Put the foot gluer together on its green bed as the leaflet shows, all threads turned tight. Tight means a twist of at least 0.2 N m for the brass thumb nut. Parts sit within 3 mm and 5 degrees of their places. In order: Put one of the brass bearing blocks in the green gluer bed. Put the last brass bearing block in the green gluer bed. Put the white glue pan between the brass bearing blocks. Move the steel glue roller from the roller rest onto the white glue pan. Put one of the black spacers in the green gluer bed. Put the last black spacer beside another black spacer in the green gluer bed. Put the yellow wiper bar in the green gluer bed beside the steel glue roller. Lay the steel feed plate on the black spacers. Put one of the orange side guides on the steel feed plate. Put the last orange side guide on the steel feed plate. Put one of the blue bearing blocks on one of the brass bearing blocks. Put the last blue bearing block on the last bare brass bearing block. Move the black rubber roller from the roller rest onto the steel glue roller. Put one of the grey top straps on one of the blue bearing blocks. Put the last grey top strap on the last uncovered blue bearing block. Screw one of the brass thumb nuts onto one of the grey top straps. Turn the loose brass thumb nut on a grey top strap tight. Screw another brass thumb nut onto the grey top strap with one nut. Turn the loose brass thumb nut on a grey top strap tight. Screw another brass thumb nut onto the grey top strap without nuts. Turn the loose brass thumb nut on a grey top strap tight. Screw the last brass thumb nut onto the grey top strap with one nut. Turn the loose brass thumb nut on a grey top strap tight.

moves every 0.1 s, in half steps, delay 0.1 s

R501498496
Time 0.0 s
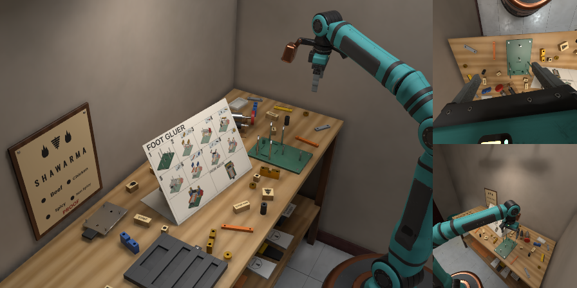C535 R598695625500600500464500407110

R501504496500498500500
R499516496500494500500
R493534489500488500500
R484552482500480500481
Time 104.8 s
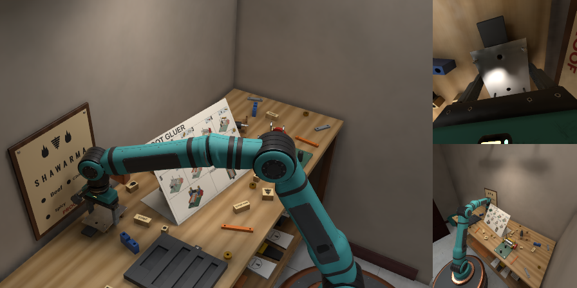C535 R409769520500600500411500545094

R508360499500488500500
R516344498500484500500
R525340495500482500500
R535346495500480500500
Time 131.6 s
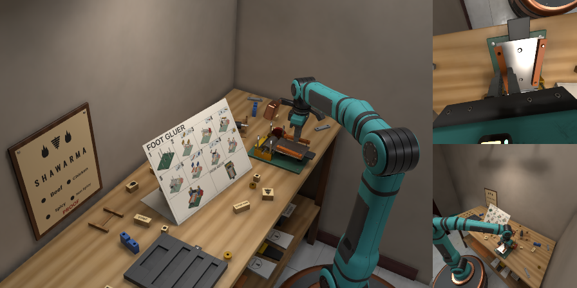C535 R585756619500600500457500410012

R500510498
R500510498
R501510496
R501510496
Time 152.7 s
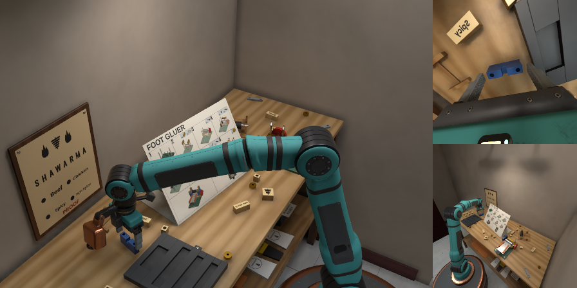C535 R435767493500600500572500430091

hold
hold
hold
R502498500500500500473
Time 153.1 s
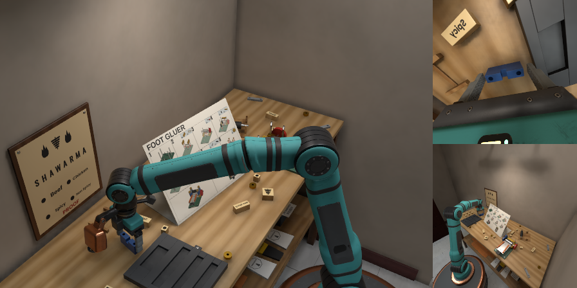C535 R435769493500600500572500430091

hold
hold
hold
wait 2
R502484500
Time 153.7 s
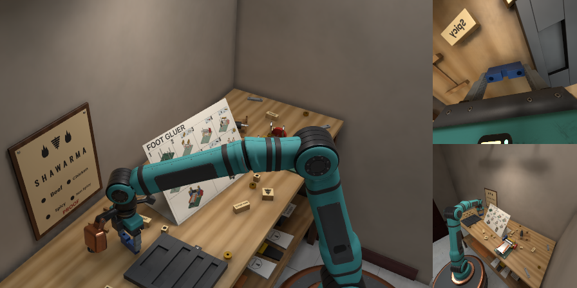C535 R435770493500600500572500430076

R504468501
R504446501
R510432503
R529426512
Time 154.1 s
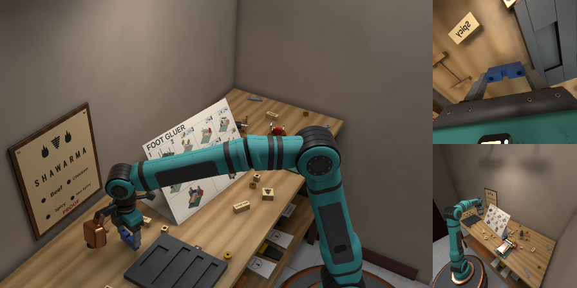C535 R435764493500600500572500430076

R557428524500498500500
R593436543
R617446557500496500500
R632458569500496500500
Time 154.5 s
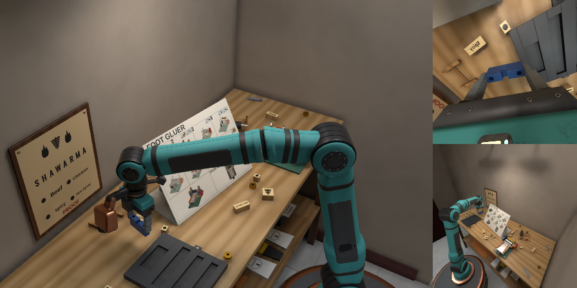C535 R446752498500600500572500431076

R637466576500494500500
R636474582
R636478586500494500500
R632480593
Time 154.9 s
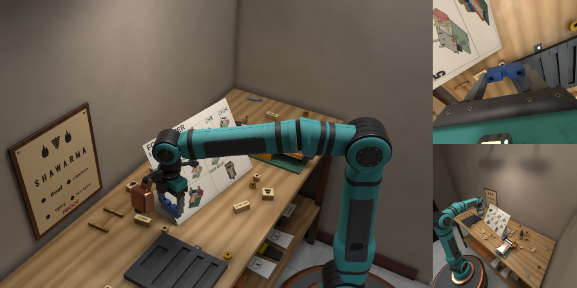C535 R473746514499600499575500433076

R628480597502494498500
R625480602502494498500
R621480606502494498500
R618480611502494498500
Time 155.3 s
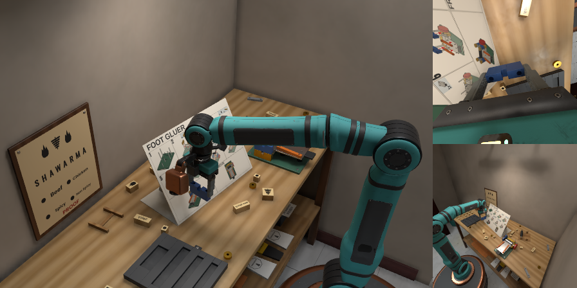C535 R496743532499600499577500436076

R614482613502494498500
R609480618502494498500
R606480620502494498500
R604480624502494498500
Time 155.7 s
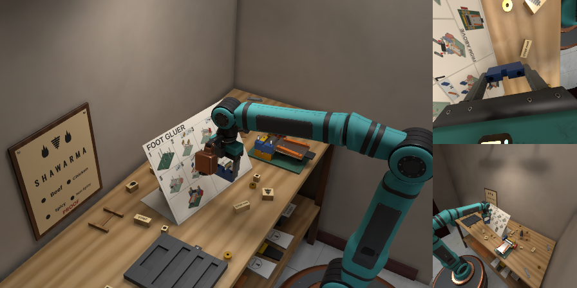C535 R515740553499600499580500439076

R600482625502494498500
R597482629502494498500
R593482632502494498500
R590480636502494498500
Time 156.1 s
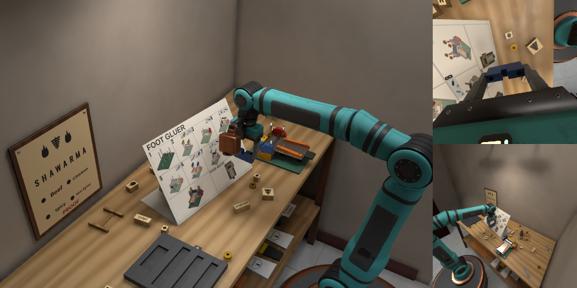C535 R533737576499600499582500443076

R588480637502494498500
R586480637502494498500
R582482639502494498500
R579486640
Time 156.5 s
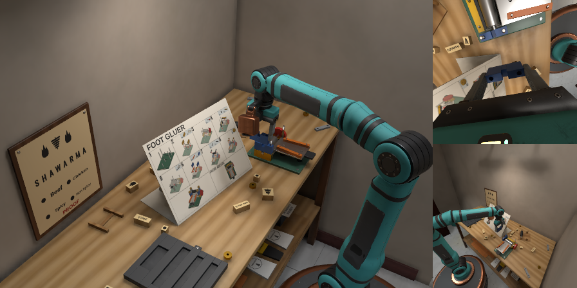C535 R546734597499600499584501446076

R577490642502496498500
R572498635502496498500
R565506624
R553518600502498498500
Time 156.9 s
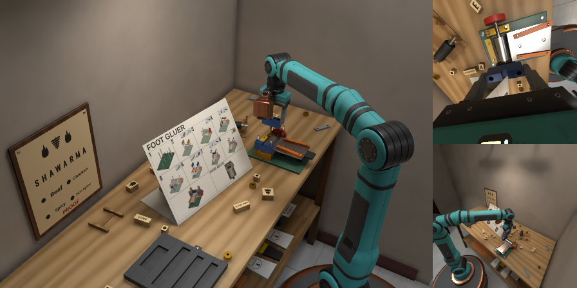C535 R559733622499600499585501448076

R538526576
R522528545502498498500
R513526524
R505518509
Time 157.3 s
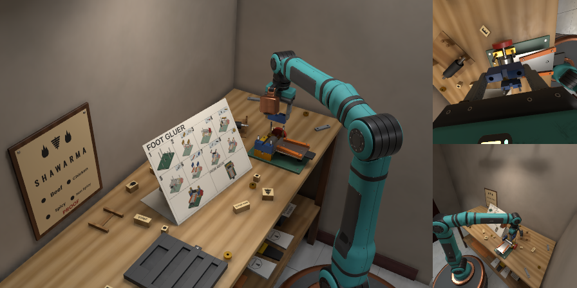C535 R566738635500600500586500449076

hold
hold
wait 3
R501496496
R499496494
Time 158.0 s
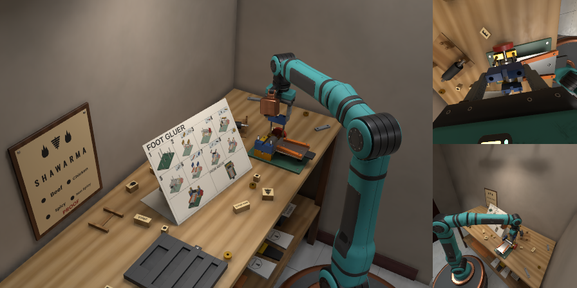C535 R566739635500600500586500449076

hold
hold
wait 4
R502498500
R504500503
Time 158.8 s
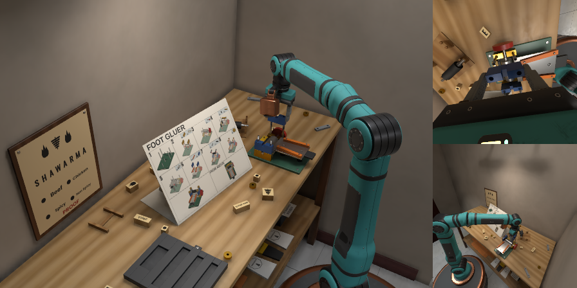C535 R565739635500600500586500449076

R505502505
R505502505
R505502505
R505502505
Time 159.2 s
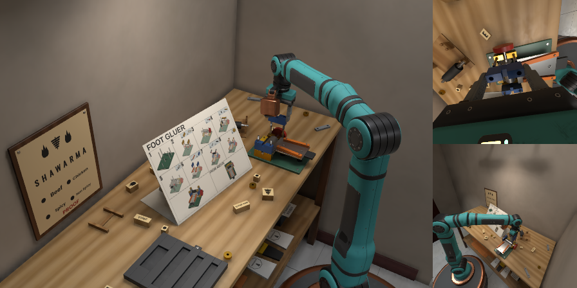C535 R566740636500600500586500449076

R506504503
R504506501
R502508498
R500510498
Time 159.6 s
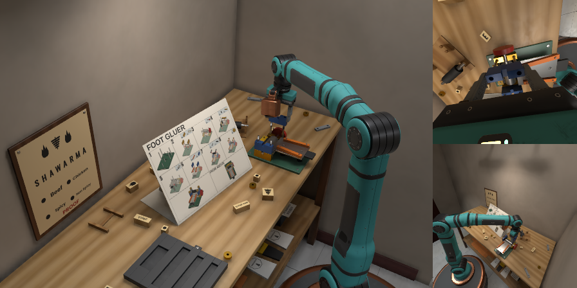C535 R567741637500600500586500449076

R500510498
R500510498498500500500
R501510496
R501512496
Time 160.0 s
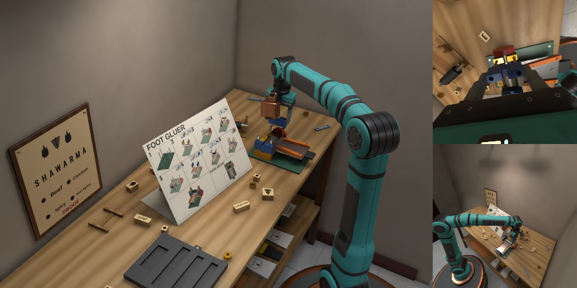C535 R567744637500600500586500449076

R501510496
R500510498
R500510498
R500510498
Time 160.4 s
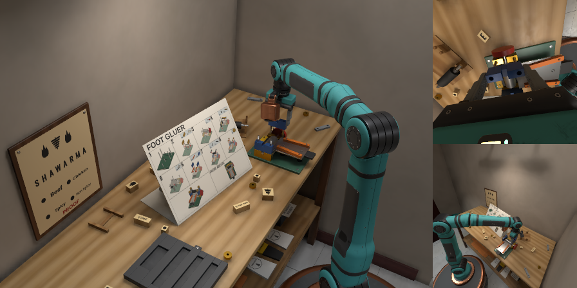C535 R567746637500600499586500449076

R500506498
hold
hold
hold
R500512498
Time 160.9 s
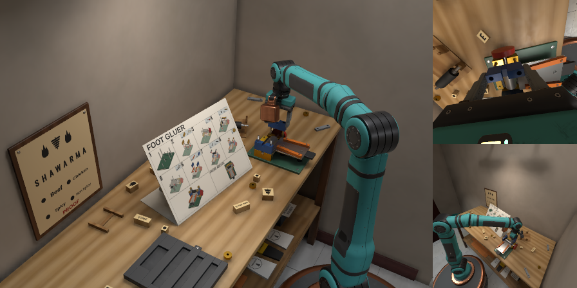C535 R567748637500600499586500449076

R500526498
R500540498
R500542498
R501538496
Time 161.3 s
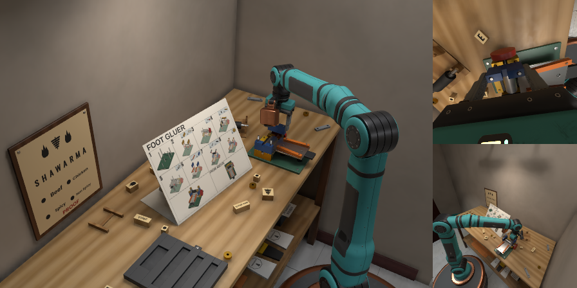C535 R567753637500600499586500449076

R501530496
R501516496
hold
hold
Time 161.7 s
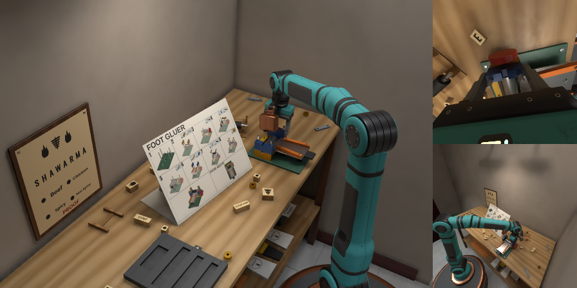C535 R567758637500600499586500449076

hold
R500500498500500500510
hold
hold
hold
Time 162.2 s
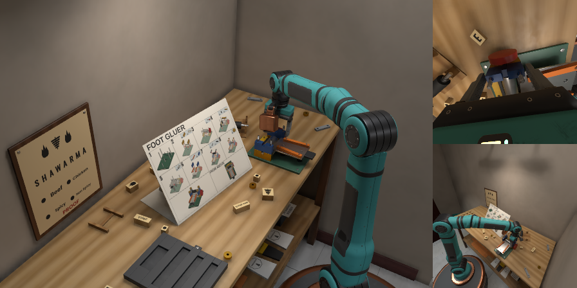C535 R567759637500600499586500449086

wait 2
R500484498
R500468498
R500444498
R500426500
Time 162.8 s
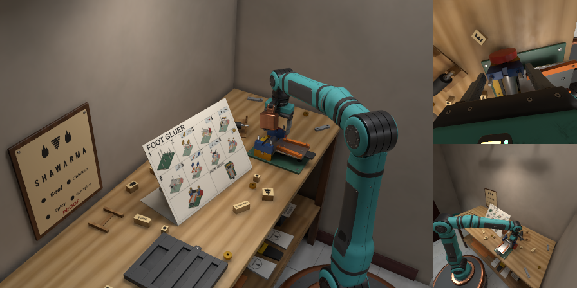C535 R567755637500600499586500449086

R495420509500508500500
R488426525500518500461
R468446556500536500500
R448464584500550500500
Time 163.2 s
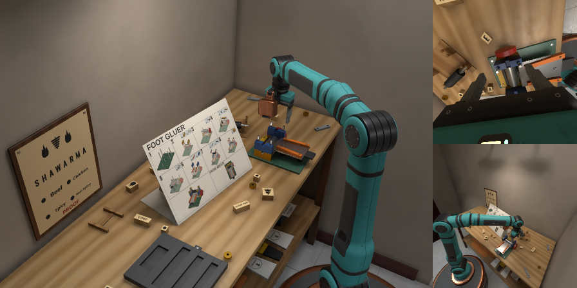C535 R565742640500600499582500443076

R422486596500566500500
R405502590500576500500
R388512567502582500500
R379520546502582500500
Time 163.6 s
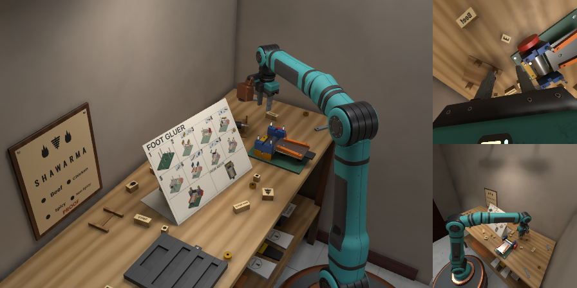C535 R551740657500600499552499415047

R374530521502578500500
R378540503502570500500
R402546490502554500500
R429548486502540502500
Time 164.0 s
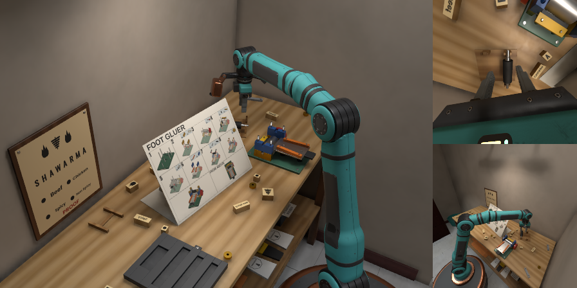C535 R529746661500600499508499400047

R459542488500524502500
R479534491500514502500
R493520495
hold
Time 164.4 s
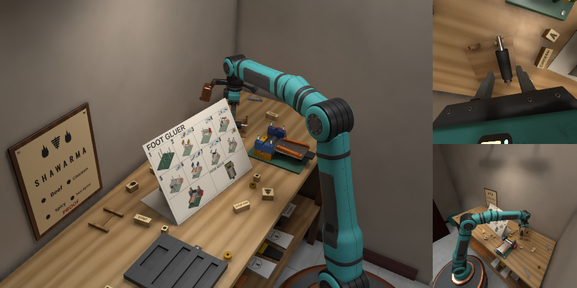C535 R522754659500600499492499400047

hold
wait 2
R502496498500502500500
hold
hold
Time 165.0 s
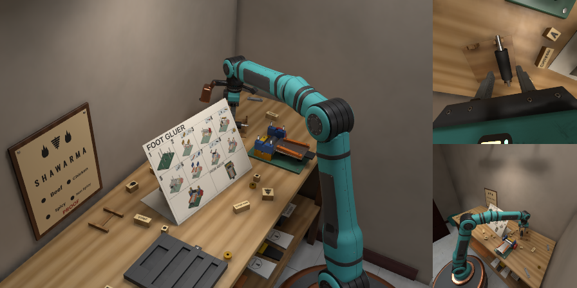C535 R522754659500600499492499400047

hold
R498514498
R496530499502502500500
R496548499502504498500
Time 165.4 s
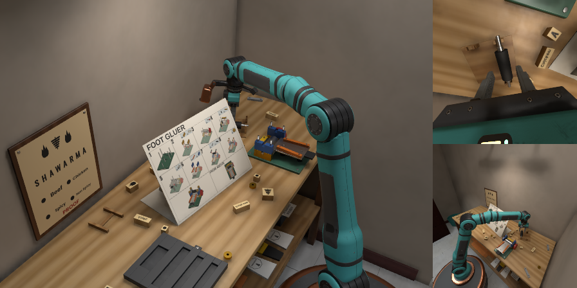C535 R522756659500600499491499400047

R498552500
R500546498
R501534496
R501516496
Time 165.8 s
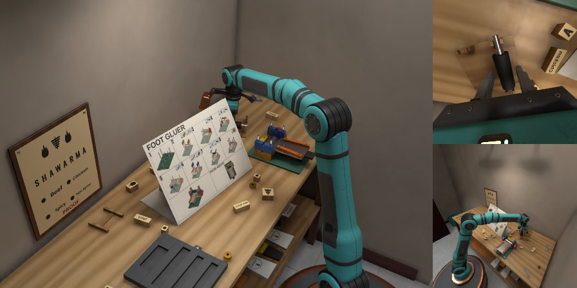C535 R521765660500600500489500401047

hold
hold
R500498498500500500473
hold
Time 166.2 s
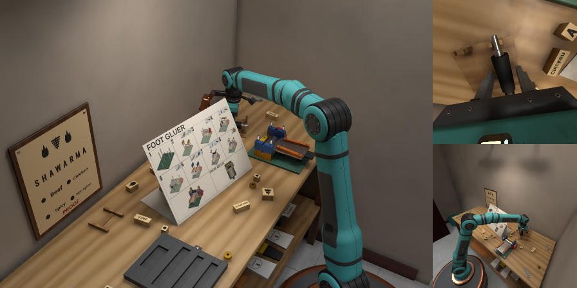C535 R521767659500600500489500401047

hold
hold
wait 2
R500486498
R500472498
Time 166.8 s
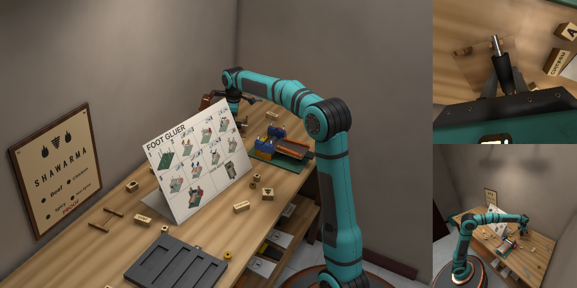C535 R521766659500600500489500401031

R505450497500496500500
R513434496500490500500
R539424493500476500500
R570422488500460500500
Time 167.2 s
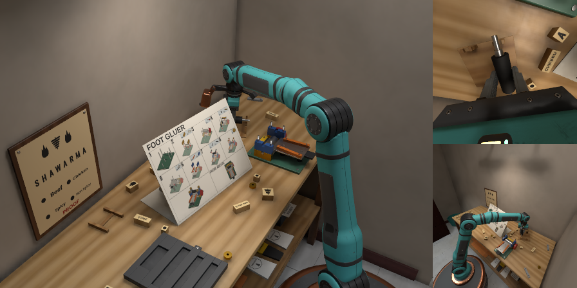C535 R522758659500600500493500400031

R600430476500444500500
R614442461500432500500
R613456443500426498500
R603464426500424498500
